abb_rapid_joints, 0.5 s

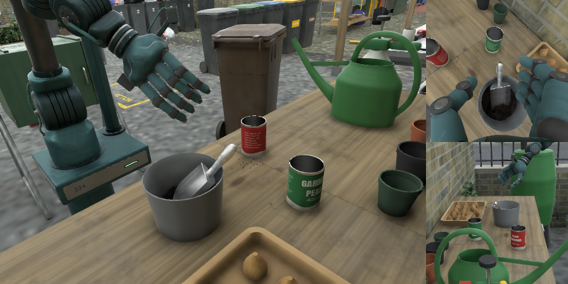R joints 5 4 123 -30 12 52, 539 123 1091, 58 45 -68, 72 -67 17, 65, tips 0 -42 145, 35 41 147, 12 41 147, -12 42 147, -35 41 147. Camera 966 -201 1278, -66 57 -48, 68 73 -7
MoveAbsJ [4.6,4.3,123.0,-30.4,12.3,51.6], vmax, fine, tool0;
g_MoveTo 65.0;
Set_thumb [0.0,-41.6,144.6];
Set_index [34.5,41.1,147.2];
Set_middle [11.5,41.4,146.8];
Set_ring [-11.5,41.8,147.4];
Set_little [-34.5,41.4,147.2];

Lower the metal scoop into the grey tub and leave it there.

MoveAbsJ [9.8,9.2,107.4,-46.2,34.9,59.8], vmax, fine, tool0;
g_MoveTo 109.3;
Set_thumb [0.0,-66.2,144.9];
Set_index [34.5,64.0,146.7];
Set_middle [11.5,63.2,147.0];
Set_ring [-11.5,64.0,146.9];
Set_little [-34.5,63.4,146.7];
